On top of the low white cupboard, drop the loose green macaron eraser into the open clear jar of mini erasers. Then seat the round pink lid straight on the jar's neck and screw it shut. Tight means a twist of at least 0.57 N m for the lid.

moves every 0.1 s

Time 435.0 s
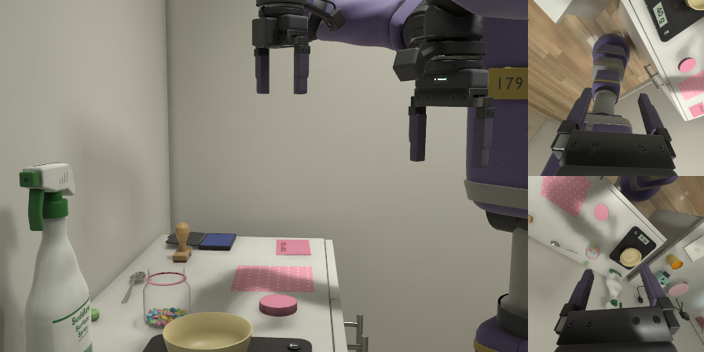C508 R502496450500600500565500424068e517462503 L548515407500600500435500576068e575474359

R502499500 L502499500
R502501500 L502501500
R502506500e498510498 L502507500e499510500
R502513500e496520497 L501514500e498520500
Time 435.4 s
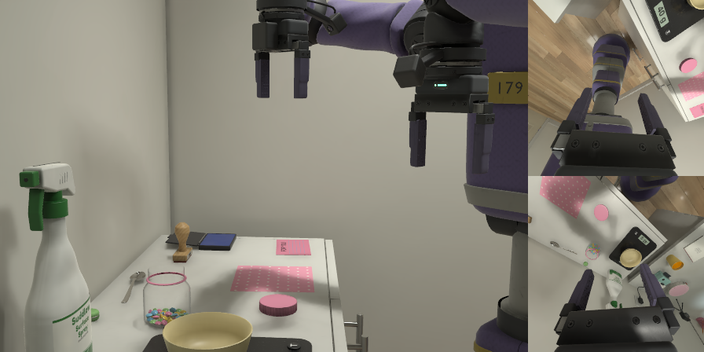C508 R502498451500600500565500424068e517464503 L548518407500600500435500576068e575476359

R501519500e496526497 L501519500e498525500
R501524500e497527498 L501523500e498527500
R502526500e498528499 L502526500e499529500
R502523500e498524498 L502523500e499526500
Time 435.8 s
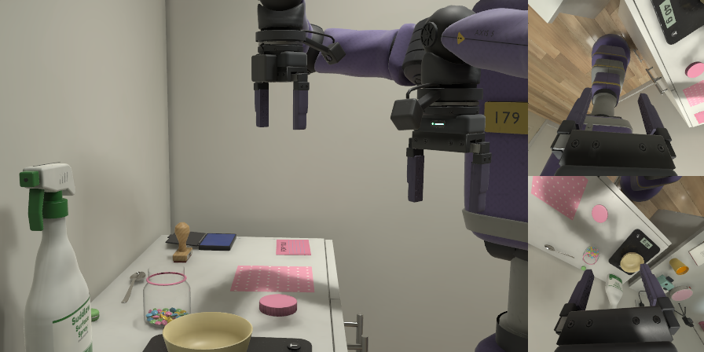C508 R502509450500600500565500424068e516477502 L548529407501600500435500576068e574488359

R502518500e498520498 L502518500e498521500
R502517500e498520498 L502517500e498520499
R502519500e497522498 L502520500e498523499
R502520500e497523497 L501520500e498524500
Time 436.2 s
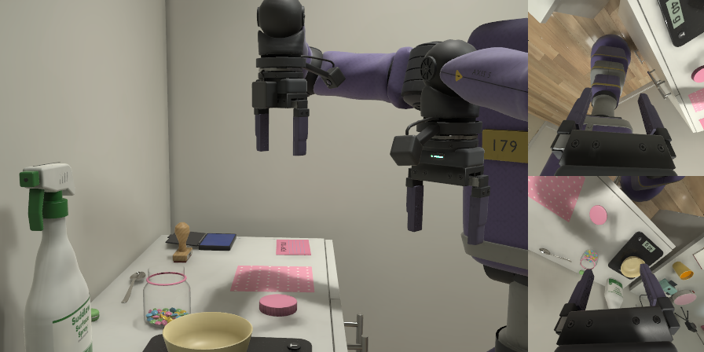C508 R502518450500600500565500424068e516486502 L548538407500600500435500576068e574498359

R502518500e497522498 L501518500e498522500
R502517500e498519498 L502517500e498520499
R502517500e498519498 L502517500e498520499
R502517500e497521497 L502518500e497521499
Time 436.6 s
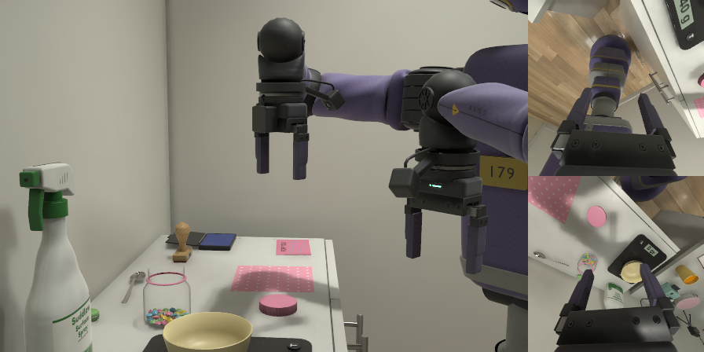C508 R502526450500600500565500424068e515495502 L548546407500600500435500576068e573507358

R502517500e497523497 L502517500e497521499
R501513500e496521496 L502513500e496519500
R501506500e497513497 L501506500e498511500
R502500500
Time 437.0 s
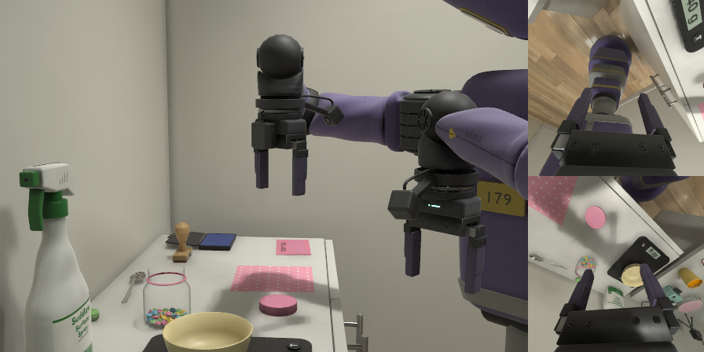C508 R502531451500600500565500424068e515504501 L548550407500600500435500576068e571514358

hold
hold
hold
R500501500500499500500
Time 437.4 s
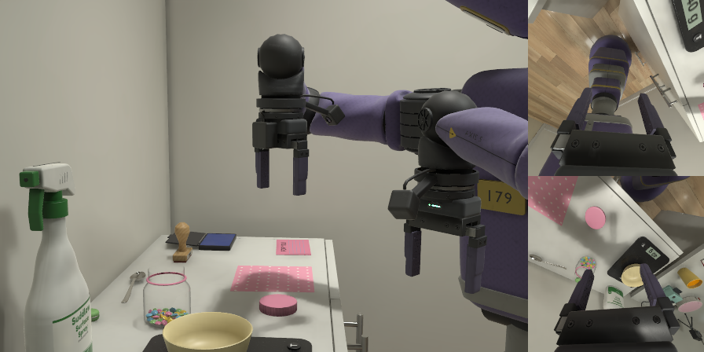C508 R502531451500600500565500424068e515504501 L548550407500600500435500576068e571514358

R492505501500494500500 L502500500
R482510503500488500500
R469516505500480500500
R457522507500473501500
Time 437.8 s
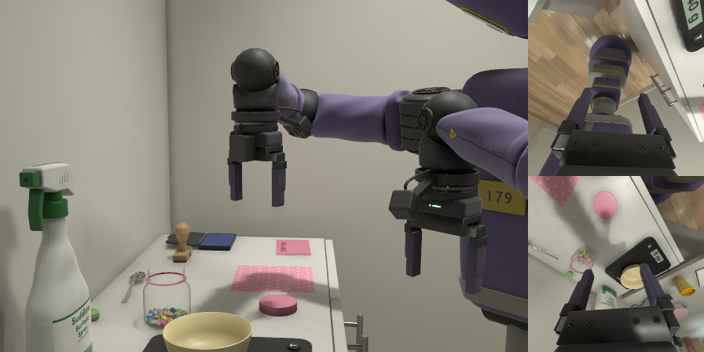C508 R491537452501600500581499441068e514504501 L548550407500600500435500576068e571514358

R451526508500469501500
R448526509500468501500
R449525509500468502500
R453524508500470502500
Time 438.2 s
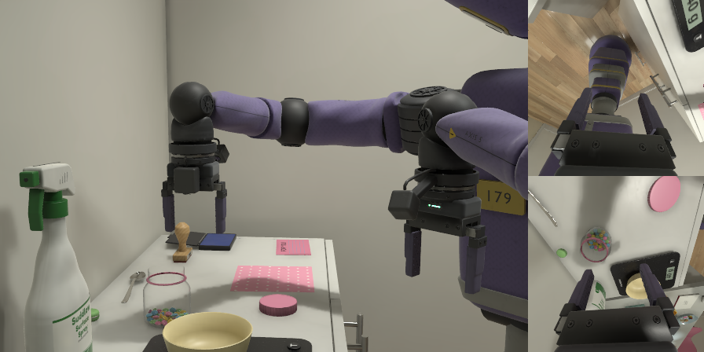C508 R468549456501600500599499486068e510508495 L548550407500600500435500576068e571514358

R465519506500477502500
R477512504500484502500
R489505502500491502500
R498501501
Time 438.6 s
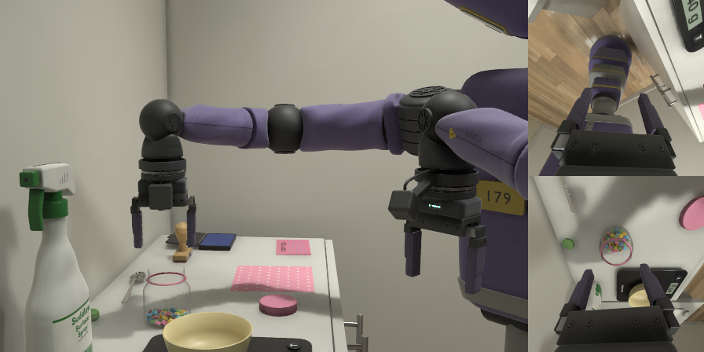C508 R459553457500600499600500506068e506510488 L548550407500600500435500576068e571514358

hold
hold
hold
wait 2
R503498499
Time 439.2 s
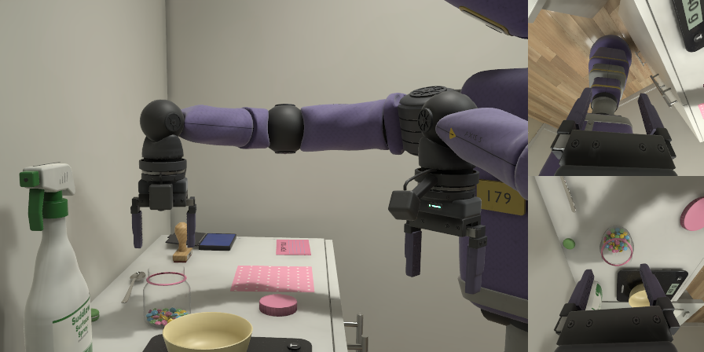C508 R459553457500600500600500506068e506510488 L548550407500600500435500576068e571514358

hold
R503499500
hold
hold
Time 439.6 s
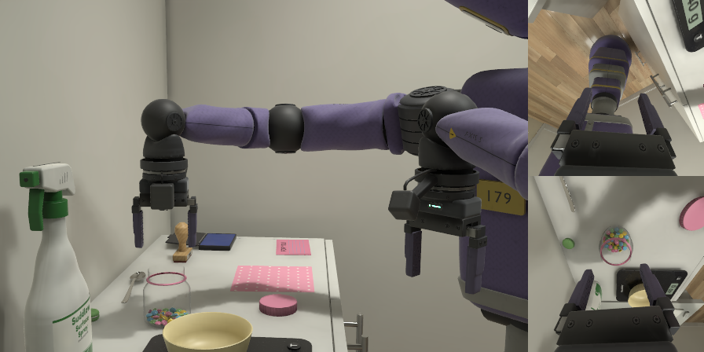C508 R459553457500600500600500506068e507510489 L548550407500600500435500576068e571514358

R502507500
R503516500501501499500
R503519501
R502519501500500500500
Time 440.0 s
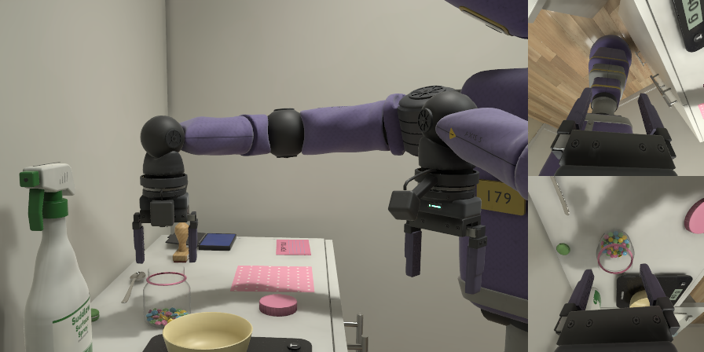C508 R459559457501600501600499505068e506512488 L548550407500600500435500576068e571514358

R502517500
R502513500
R502507500
hold
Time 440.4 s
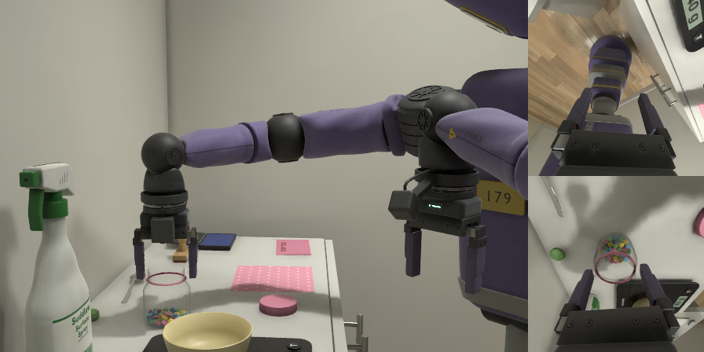C508 R459566457501600500600499506068e507514488 L548550407500600500435500576068e571514358

hold
hold
R502499500500500500494
hold
R502499500500500500494
